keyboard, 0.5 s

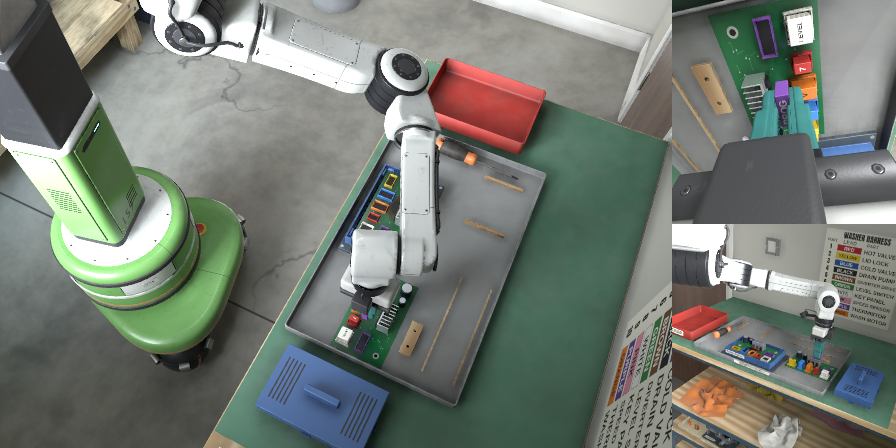R 54 1107 467, 0 100 1, -90 0 44, 11. Base. Camera 1187, -1 86 51, 100 1 0

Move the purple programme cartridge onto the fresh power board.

> a7 f36 s37 x11
